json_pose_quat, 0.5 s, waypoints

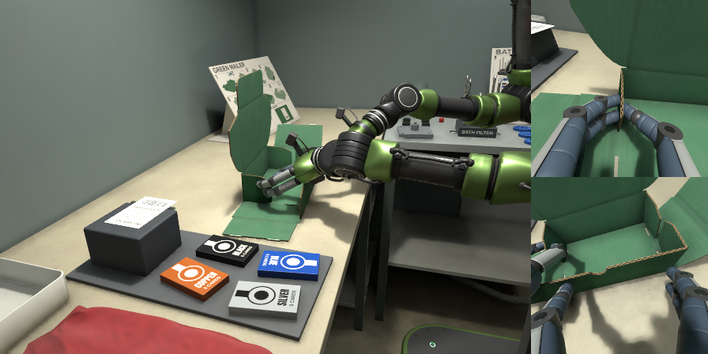R 470 -26 57, 72 4 -69, -5 -99 -11, 126, tips 0 -73 145, 12 72 147, -12 72 147. L 579 114 47, 88 5 -48, 6 -100 1, 0, tips 0 9 144, 12 -6 146, -12 -5 144. Base. Camera 294 880 393, 32 -87 -37, -94 -33 -4
{"right": {"position": [0.470, -0.026, 0.057], "rotation": [0.042, -0.918, 0.047, -0.392], "gripper": 0.126, "thumb": [0.000, -0.073, 0.145], "index": [0.012, 0.072, 0.147], "middle": [-0.012, 0.072, 0.147]}, "left": {"position": [0.579, 0.114, 0.047], "rotation": [0.014, -0.859, -0.029, -0.511], "gripper": 0.000, "thumb": [0.000, 0.009, 0.144], "index": [0.012, -0.006, 0.146], "middle": [-0.012, -0.005, 0.144]}, "base": [0.000, 0.000, 0.000]}

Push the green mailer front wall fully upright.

{"right": {"position": [0.471, -0.026, 0.057], "rotation": [0.041, -0.917, 0.051, -0.393], "thumb": [0.000, -0.074, 0.145]}, "left": {"position": [0.582, 0.114, 0.044], "rotation": [0.017, -0.834, -0.028, -0.552], "thumb": [0.000, -0.011, 0.132], "index": [0.012, 0.012, 0.137], "middle": [-0.012, 0.008, 0.138]}, "base": [-0.001, 0.000, 0.000]}
